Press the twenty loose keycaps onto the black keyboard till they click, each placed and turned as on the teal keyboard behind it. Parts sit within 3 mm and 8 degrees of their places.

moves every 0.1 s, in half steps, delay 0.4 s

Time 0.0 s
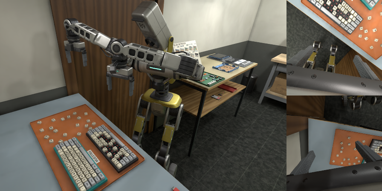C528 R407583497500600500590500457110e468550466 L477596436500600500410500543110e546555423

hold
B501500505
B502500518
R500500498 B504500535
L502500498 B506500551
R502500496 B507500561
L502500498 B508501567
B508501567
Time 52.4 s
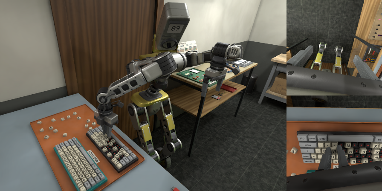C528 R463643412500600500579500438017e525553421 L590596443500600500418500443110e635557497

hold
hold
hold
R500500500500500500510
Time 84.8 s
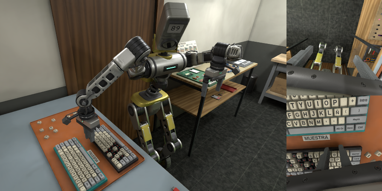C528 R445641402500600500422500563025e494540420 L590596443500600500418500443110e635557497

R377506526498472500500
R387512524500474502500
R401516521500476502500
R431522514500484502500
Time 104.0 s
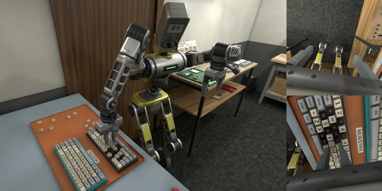C528 R467642400500600500423500436025e496528430 L590596443500600500418500443110e635557497

R371500551500524500500
R371502551500524500500e430524502
R371502553500524502500e445540485
R371500553500522502500e447548481
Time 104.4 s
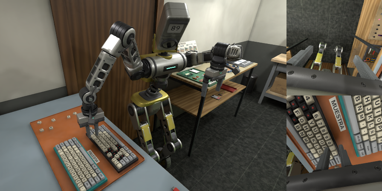C528 R446641408500600500415500447025e481528432 L590596443500600500418500443110e635557497

R371500551502522502500e443556481
R373502551502524502500e437564487
R373502551500524502500e430574492
R371502551500524500500e426588498
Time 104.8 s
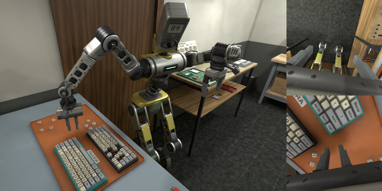C528 R419641420501600500407501463025e465533433 L590596443500600500418500443110e635557497

R371506551500524500500e423596512
R381512548500522502500e425608520
R398518541498518502500
R428524528500512502500
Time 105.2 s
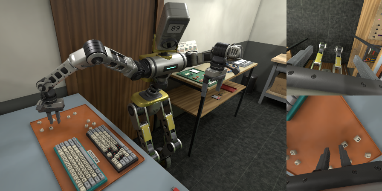C528 R388641433500600500402500482025e452547430 L590596443500600500418500443110e635557497

R461528514500508502500
R484516503
R496506500
hold
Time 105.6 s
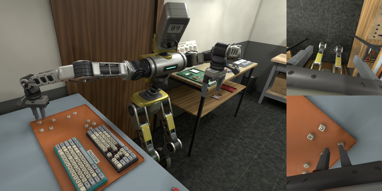C528 R365644443501600500400501496025e436569435 L590596443500600500418500443110e635557497

hold
R498514500
R498528500
R500530500
R500518500
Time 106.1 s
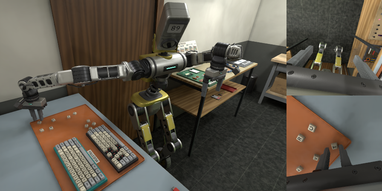C528 R362647444500600500400500499025e432576438 L590596443500600500418500443110e635557497

R500508500
hold
hold
hold
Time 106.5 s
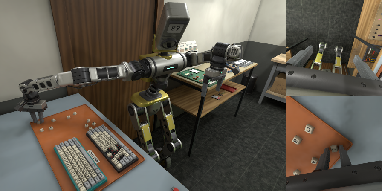C528 R361651444500600500400500499025e431578438 L590596443500600500418500443110e635557497

R500500500500500500487
hold
hold
hold
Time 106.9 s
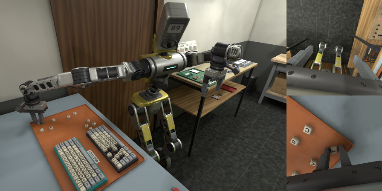C528 R362653444500600500400500499025e431578439 L590596443500600500418500443110e635557497

R500502500500500498493
R500502500500500498504
R500502502500500500500
hold
R500502500
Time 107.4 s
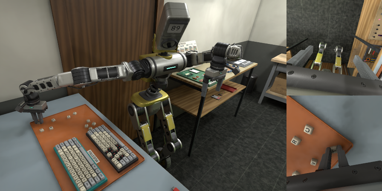C528 R362652444500600500400500499017e431578439 L590596443500600500418500443110e635557497

hold
hold
R500486500
R502470500500502500500
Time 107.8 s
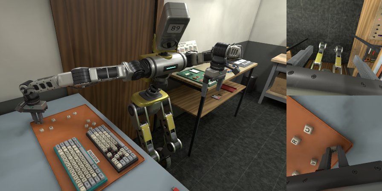C528 R362652444500600500400500499017e431578439 L590596443500600500418500443110e635557497

R508466494500506500500
R523474489500516500500
R553480475500538500500
R586482460500558500500
R611484448500570500500
R623488444500578498500
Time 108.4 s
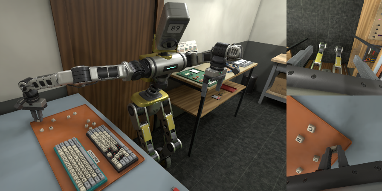C528 R362648443500600500400500501017e432575437 L590596443500600500418500443110e635557497

R627492445500582498500
R627498445500582498500
R625500442500582498500
R625500442500584498500
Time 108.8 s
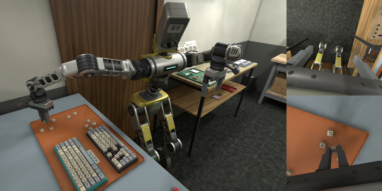C528 R375644437499600500405499531017e444559429 L590596443500600500418500443110e635557497

R625500442500584498500
R625500444500584498500
R623498442500584498500
R623498442498584498500
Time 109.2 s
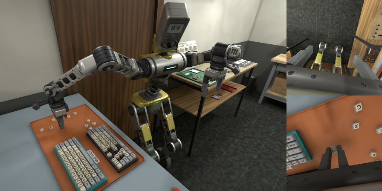C528 R405643423499600500445499583017e467549419 L590596443500600500418500443110e635557497

R625500442498584498500
R623500444500582498500
R615502448500576498500
R601504453500568498500
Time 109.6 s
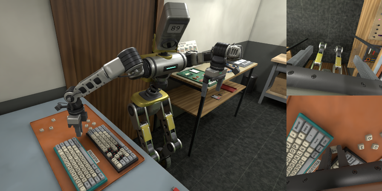C528 R429643413499600500495500600017e493549414 L590596443500600500418500443110e635557497

R570506468500548498500
R539506482500526498500
R514508493500512500500
R502510496
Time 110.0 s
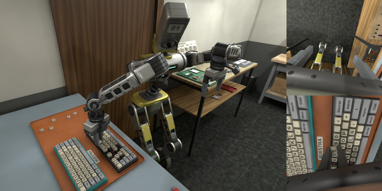C528 R458643399500600500558500581017e519554417 L590596443500600500418500443110e635557497

hold
R498502500
hold
hold
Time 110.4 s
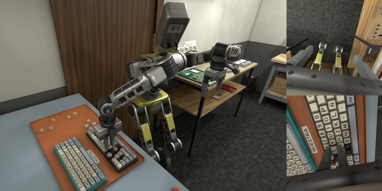C528 R468645394500600500575500566017e527557420 L590596443500600500418500443110e635557497

R500500500500500500510
R500500500500500500505
hold
hold
R500498500
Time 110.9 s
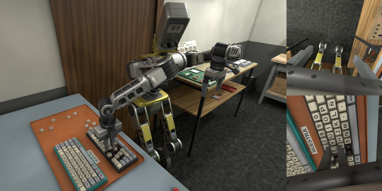C528 R468646394500600500576500565017e527558420 L590596443500600500418500443110e635557497

R500494500
R500494500
R500496500
hold
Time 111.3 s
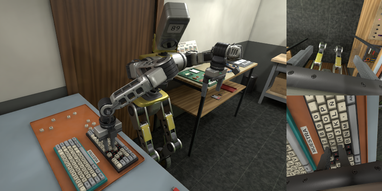C528 R468646394500600500576500565022e527558420 L590596443500600500418500443110e635557497

hold
hold
R500500500500500500478
R500502500
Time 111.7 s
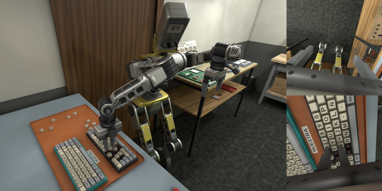C528 R468645394500600500576500565022e527557420 L590596443500600500418500443110e635557497

hold
hold
R500504500
R500508500
R500516500
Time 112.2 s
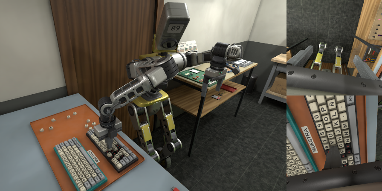C528 R468645394500600500576500565000e527557420 L590596443500600500418500443110e635557497

R500524500
R500528502
R500528502
R500516500
